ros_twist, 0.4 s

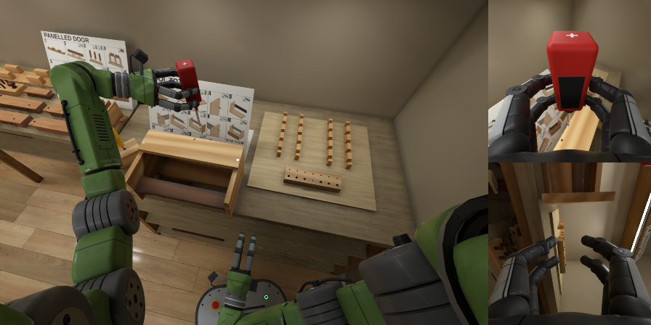R 285 -44 840, 94 -34 7, -7 2 100, 36, tips 18 -26 147, 18 26 146, -18 26 146, -18 -26 146. L 613 66 1165, 17 -93 -32, -98 -18 1, 35, tips 19 25 146, 18 -25 145, -18 -25 145, -18 26 146. Base. Camera 104 -8 1557, 55 -8 -83, -13 -99 0

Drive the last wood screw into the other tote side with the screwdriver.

right_twist: {linear: {x: 0.000, y: 0.000, z: 0.000}, angular: {x: 0.00, y: 0.00, z: 0.00}}
right_gripper: {position: 0.036}
right_thumb: {thumb_x: 0.000, thumb_y: 0.000, thumb_z: 0.000}
right_index: {index_x: 0.000, index_y: 0.000, index_z: 0.000}
right_middle: {middle_x: 0.000, middle_y: 0.000, middle_z: 0.000}
right_ring: {ring_x: 0.000, ring_y: 0.000, ring_z: 0.000}
left_twist: {linear: {x: 0.021, y: 0.070, z: -0.004}, angular: {x: 0.00, y: 0.00, z: 0.00}}
left_gripper: {position: 0.020}
left_thumb: {thumb_x: 0.000, thumb_y: 0.000, thumb_z: 0.000}
left_index: {index_x: 0.000, index_y: 0.000, index_z: 0.000}
left_middle: {middle_x: 0.000, middle_y: 0.000, middle_z: 0.000}
left_ring: {ring_x: 0.000, ring_y: 0.000, ring_z: 0.000}
cmd_vel: {linear: {x: 0.000, y: 0.000}, angular: {z: 0.000}}
